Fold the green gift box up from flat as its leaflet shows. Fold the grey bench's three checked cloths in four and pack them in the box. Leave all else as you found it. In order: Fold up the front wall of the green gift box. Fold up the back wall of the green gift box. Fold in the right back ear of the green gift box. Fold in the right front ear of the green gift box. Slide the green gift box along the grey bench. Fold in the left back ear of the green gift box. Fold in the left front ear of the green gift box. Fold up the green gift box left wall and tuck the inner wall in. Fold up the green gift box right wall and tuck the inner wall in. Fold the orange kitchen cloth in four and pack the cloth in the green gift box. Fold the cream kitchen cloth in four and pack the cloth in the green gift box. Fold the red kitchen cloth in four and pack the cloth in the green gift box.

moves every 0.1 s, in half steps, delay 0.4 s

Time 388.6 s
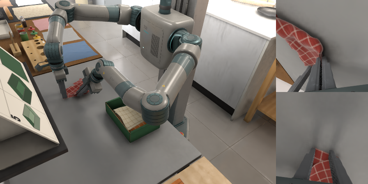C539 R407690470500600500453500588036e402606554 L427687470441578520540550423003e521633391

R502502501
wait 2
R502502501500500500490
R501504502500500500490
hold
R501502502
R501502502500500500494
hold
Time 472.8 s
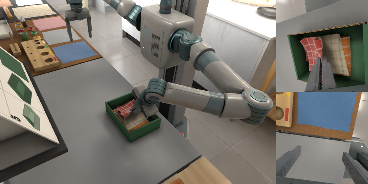C539 R418648555501600500584499555110e419583640 L501677427470584545547554430004e606623385

hold
L502500501500500500500
hold
hold
hold
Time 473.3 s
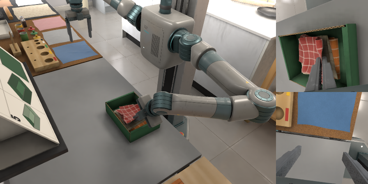C539 R418648555501600500584499555110e418583640 L504682422467581548545558433004e612623388

hold
hold
L499498502
hold
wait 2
L501498502502500501504
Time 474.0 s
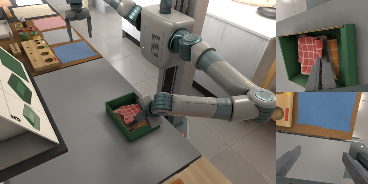C539 R418648555501600500584499555110e418583640 L505682422467581548546558433004e612623388

hold
L501498502500500500510
L501496502
hold
L502494501
L503490497
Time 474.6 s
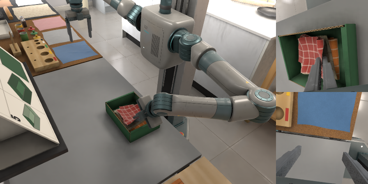C539 R418648555501600500584499555110e418583640 L504682422467581549545559433005e612623388

L507482489
L513474483496500499500
L519466476495500496500
L519462474491500494500
L519460476486500490500
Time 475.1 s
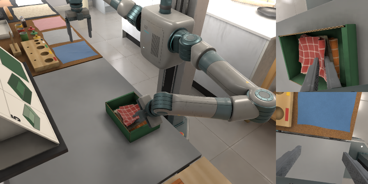C539 R418648555501600500584499555110e418583640 L504681422467581548545559433015e612623388

L516458479481500486500
L508460486477500485500
L500462494476500483497
L489466501476502483500
L483470508476502483500
